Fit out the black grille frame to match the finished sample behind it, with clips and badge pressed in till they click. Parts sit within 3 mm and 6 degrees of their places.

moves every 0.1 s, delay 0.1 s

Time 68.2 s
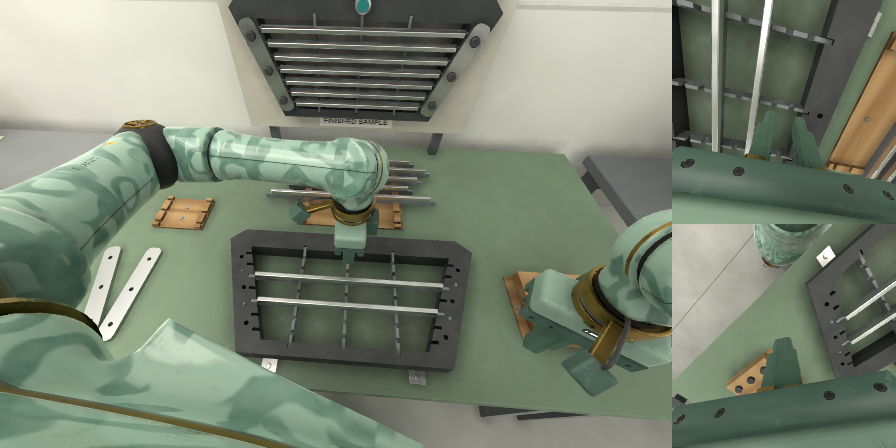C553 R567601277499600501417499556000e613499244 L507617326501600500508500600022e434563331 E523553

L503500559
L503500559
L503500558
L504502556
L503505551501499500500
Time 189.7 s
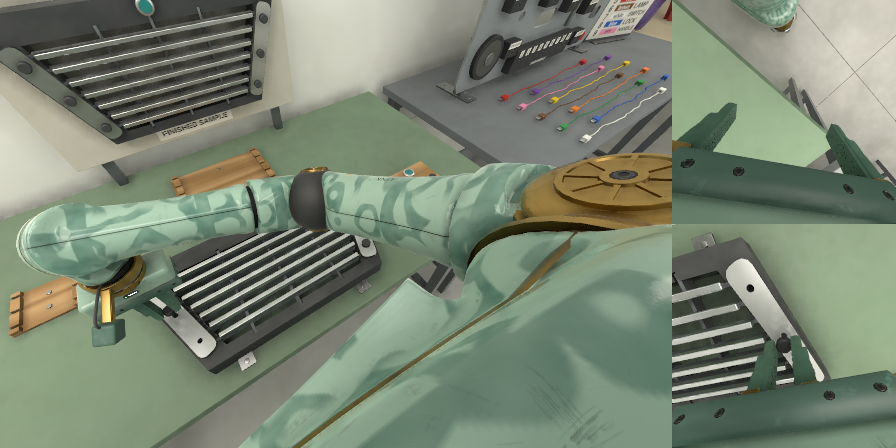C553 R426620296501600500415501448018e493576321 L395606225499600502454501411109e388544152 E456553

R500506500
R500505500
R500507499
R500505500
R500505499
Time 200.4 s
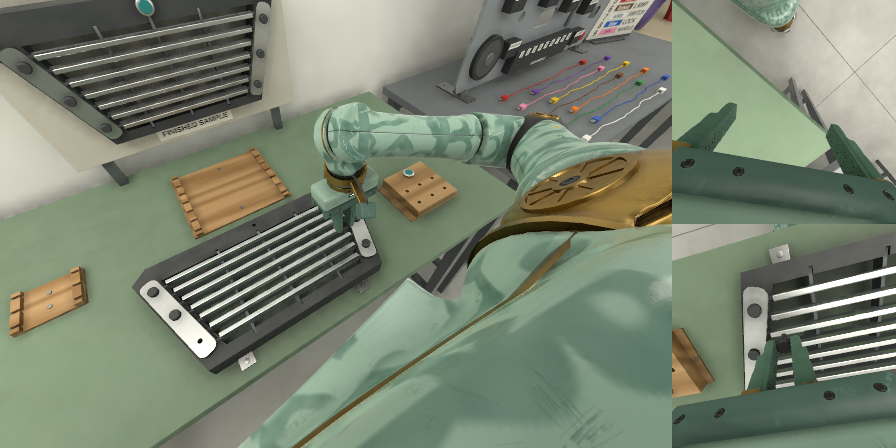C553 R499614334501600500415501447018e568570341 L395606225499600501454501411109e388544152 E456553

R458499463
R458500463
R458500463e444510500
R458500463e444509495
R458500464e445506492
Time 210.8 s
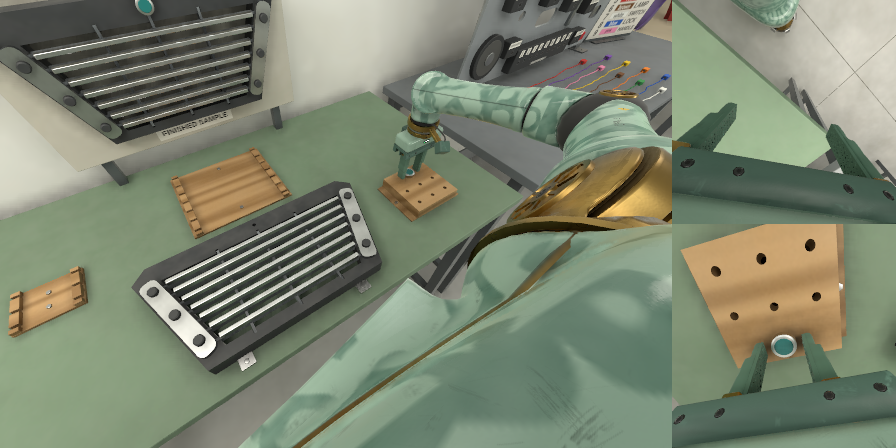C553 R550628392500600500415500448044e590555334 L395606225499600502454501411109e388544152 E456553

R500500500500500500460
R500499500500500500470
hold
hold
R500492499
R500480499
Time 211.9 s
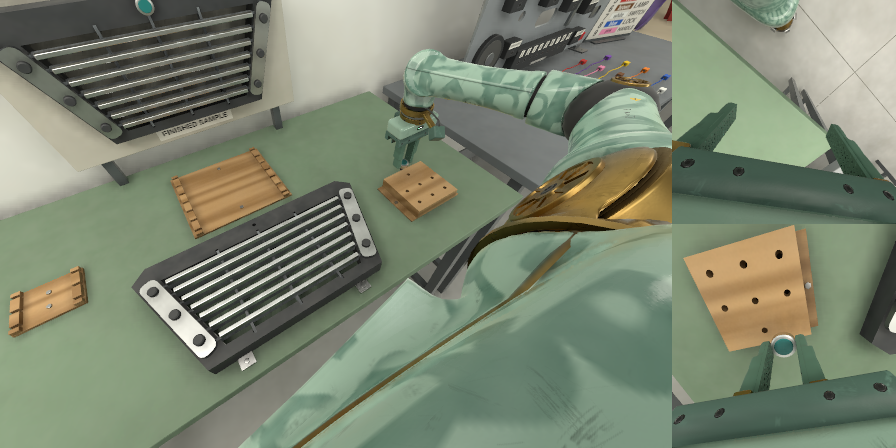C553 R539616388500600500415500448029e588554336 L395606225499600502454501411109e388544152 E456553

R449499478
R450500478
R450500478
R451500478
R450500478e463519508
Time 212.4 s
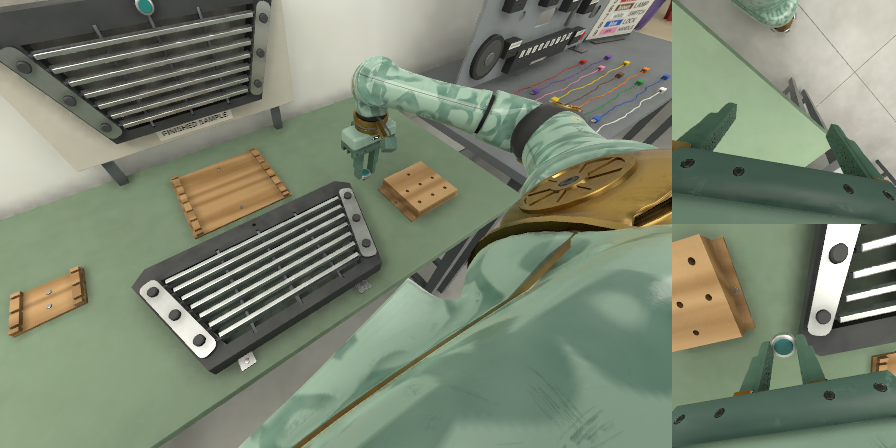C553 R515616378500600500415500448029e577563340 L395606225499600501454501411109e388544152 E456553

R450500478e462518506
R450499478
R451499479
R450500478
R451500478
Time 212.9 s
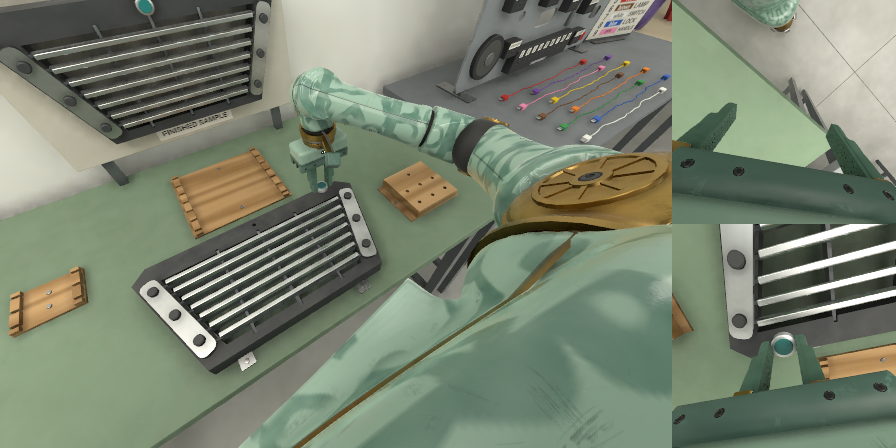C553 R489616367500600499415500448029e557571344 L395606225499600502454501411109e388544152 E456553

R450499478
R452499479e455507496
R452500479
R456502480
R462503483
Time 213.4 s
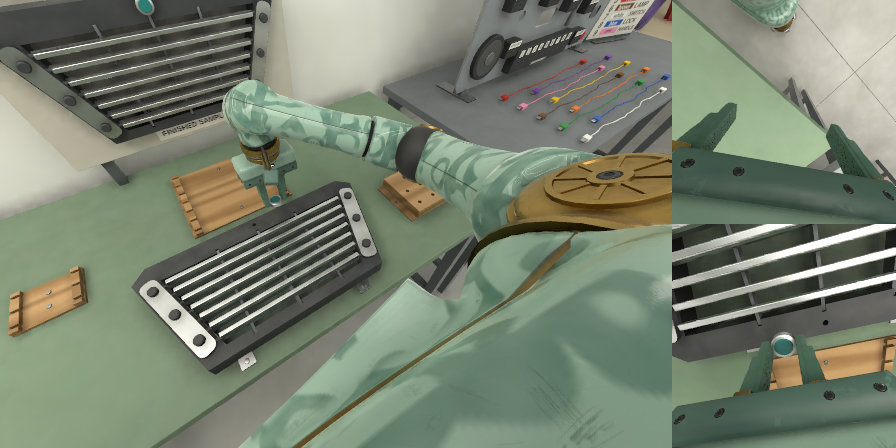C553 R461616355501600499415500448029e529573342 L395606225499600501454501411109e388544152 E456553

R474506488501500500500
R487511494502500499500
R496510499
hold
R500500500500500500500
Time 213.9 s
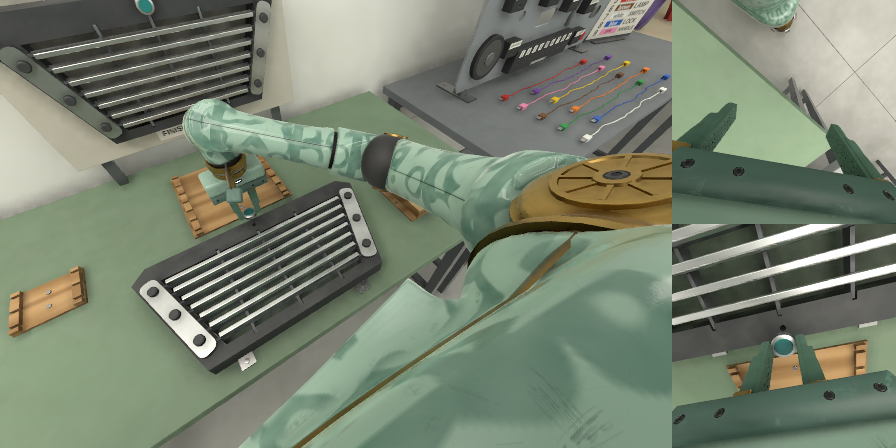C553 R452620351502600501415502448029e522575340 L395606225499600502454501411109e388544152 E456553

hold
hold
R502501499
R503502497
R503502495499500501500
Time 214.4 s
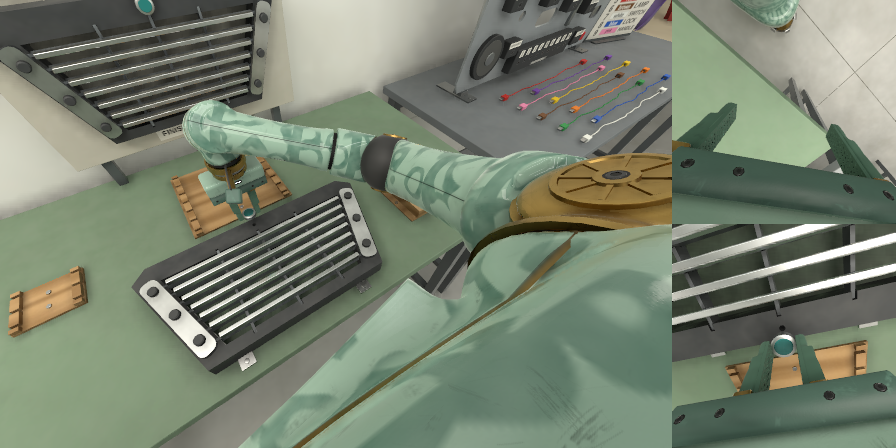C553 R452620350502600501415502448029e522575339 L395606225499600502454501411109e388544152 E456553

R503502495
R502503497499500501500
R501504498
R500505499
R500505499
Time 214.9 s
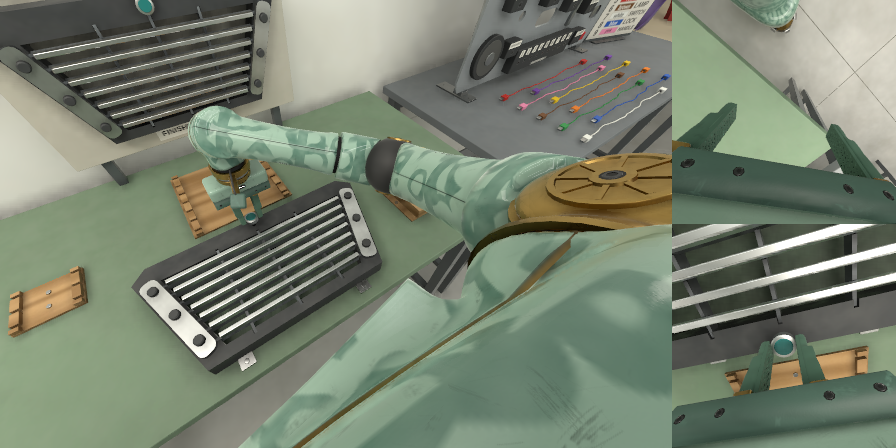C553 R453622349501600500415501448029e523577339 L395606225499600502454501411109e388544152 E456553

R500505500
R501505500
R500506500
R500505500
R500505500
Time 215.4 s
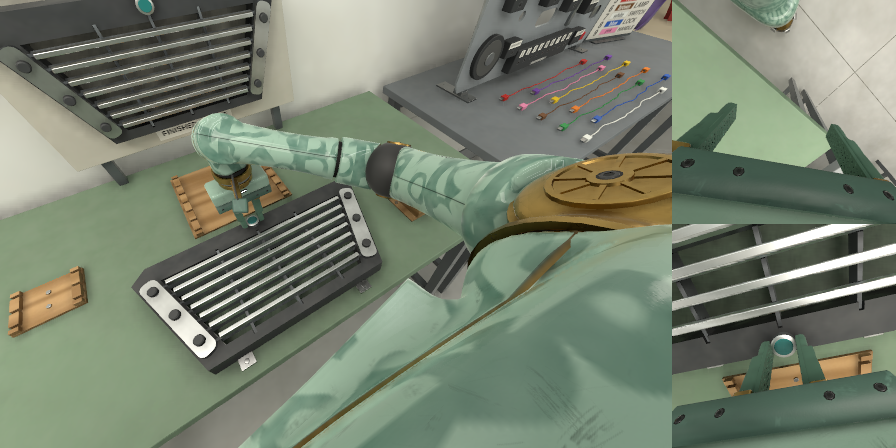C553 R453625349501600500415501448029e524578338 L395606225499600502454501411109e388544152 E456553

R500505500
R500505500
R500505499
R500507499
R500508499e500507495
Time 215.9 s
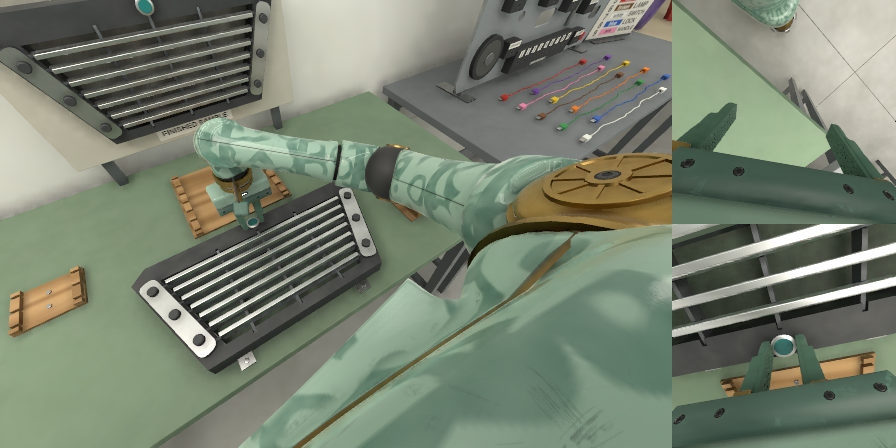C553 R452627349501600500415501448029e523579338 L395606225499600502454501411109e388544152 E456553

R501509499
R500500500
hold
hold
hold
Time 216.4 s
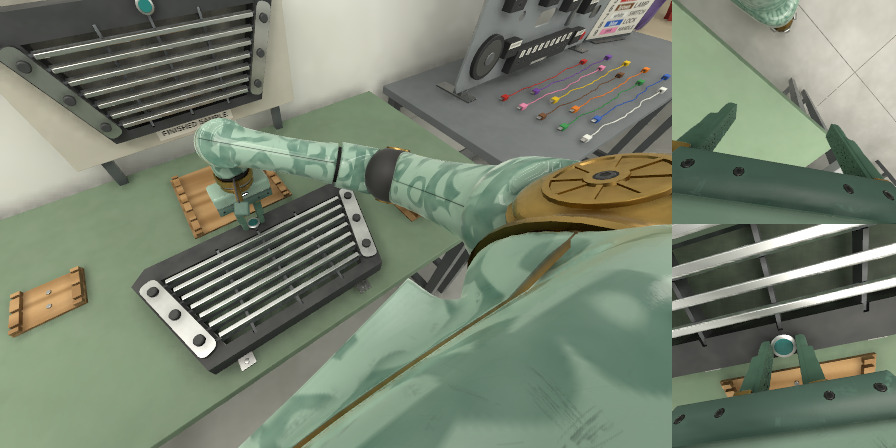C553 R453627349501600499415501448029e523579337 L395606225499600502454501411109e388544152 E456553

hold
hold
R499498499e501496503
R499497499
hold
hold
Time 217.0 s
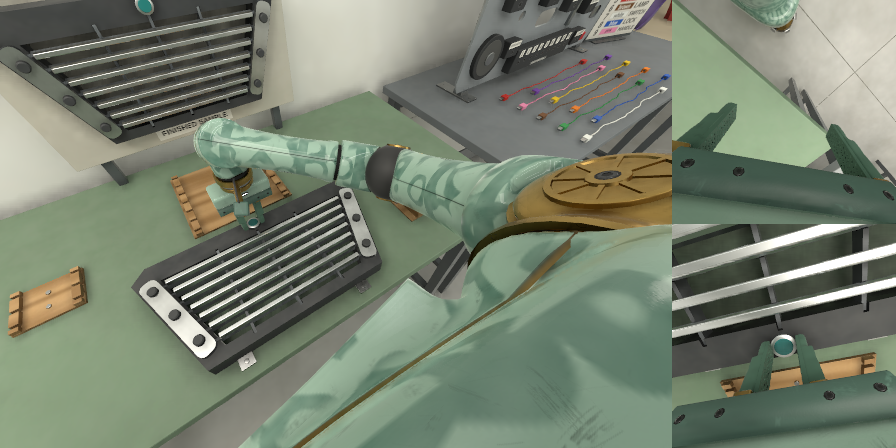C553 R453627349501600499415501448029e523578338 L395606225499600502454501411109e388544152 E456553

hold
R500499499
hold
hold
hold
R500499500
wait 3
R500499500500500500510
R500499500500500500507
hold
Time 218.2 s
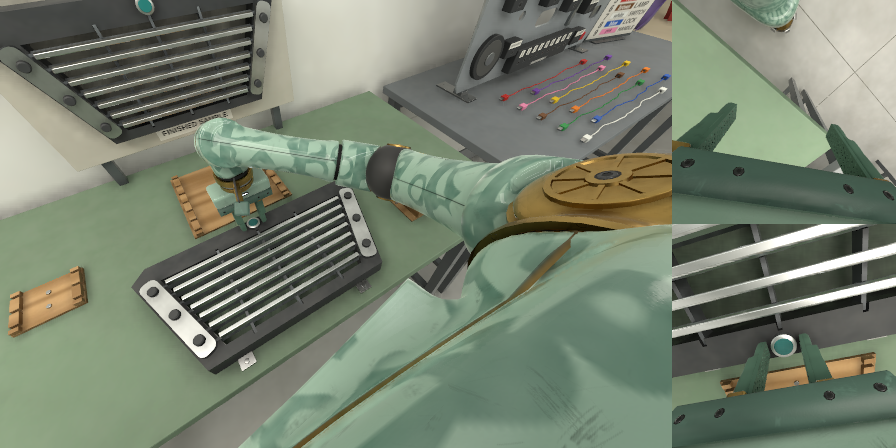C553 R453627349501600499415500448035e524578338 L395606225499600502454501411109e388544152 E456553

R501500499
R501498499
R501490500
R500478500
R502463499
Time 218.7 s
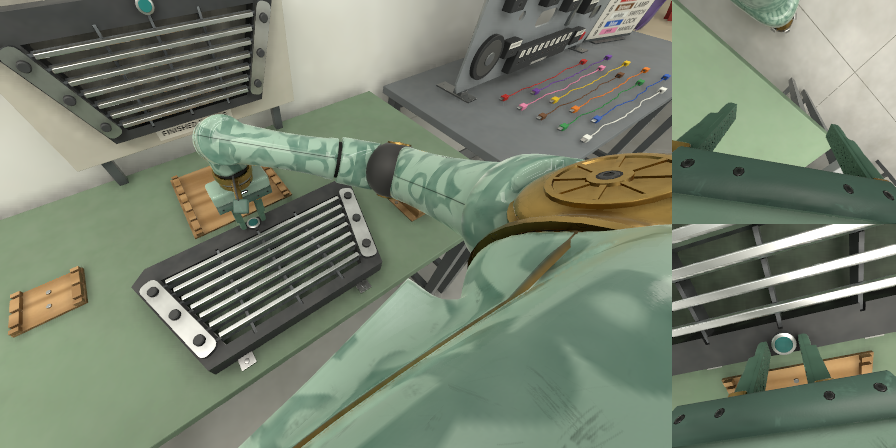C553 R453624349501600500415501448036e524578339 L395606225499600502454501411109e388544152 E456553

R508455497500500499500
R524457493
R539466488
R549473485e546482514
R553478483499500500540e548483510
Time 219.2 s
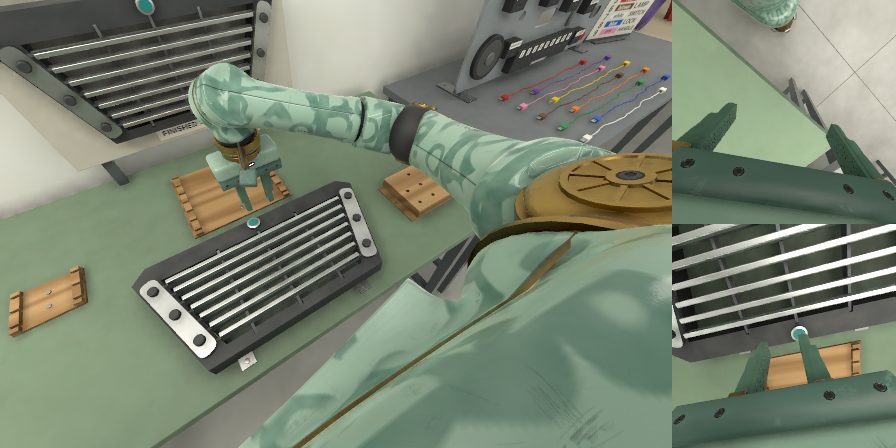C553 R464604345501600500415501448036e532566346 L395606225499600502454501411109e388544152 E456553

R553480483500500498540e547481507
R552480484500500497540e544478505
R543483487499500499536
R530489490
R516494494498500500500
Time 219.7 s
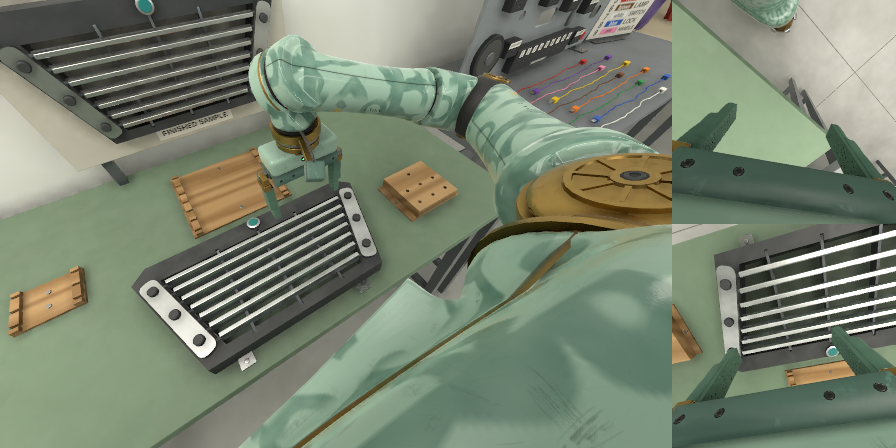C553 R487594338500600501415501448110e555557349 L395606225499600502454501411109e388544152 E456553

hold
hold
R500500500500500500500
hold
hold
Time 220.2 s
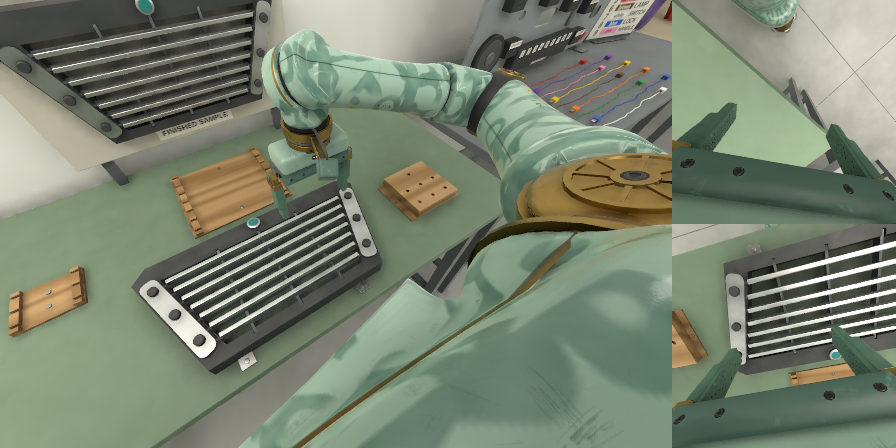C553 R490593337500600500415500447110e559555349 L395606225499600502454501411109e388544152 E456553

hold
hold
hold
hold
hold
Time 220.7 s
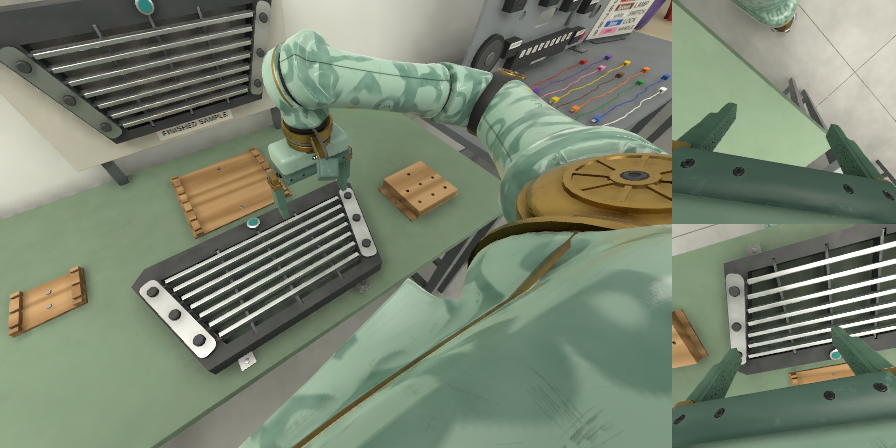C553 R490593337500600500415500448110e559555349 L395606225499600502454501411109e388544152 E456553

hold
hold
hold
hold
hold
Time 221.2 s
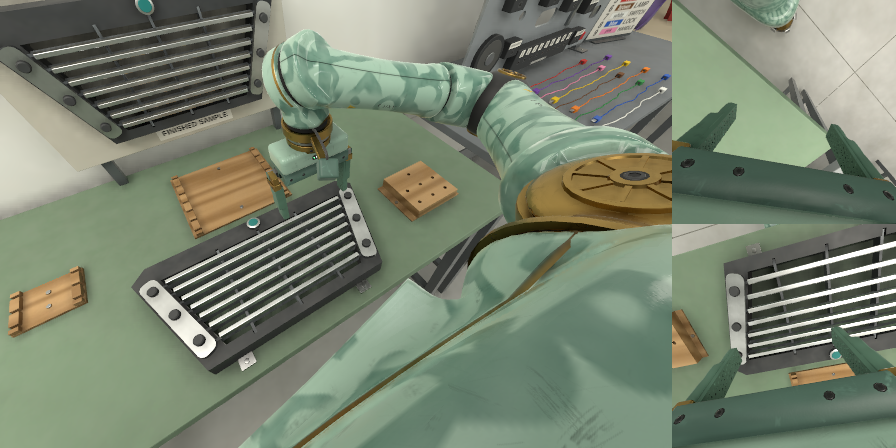C553 R490593337500600500415500448110e559555349 L395606225499600502454501411109e388544152 E456553

done
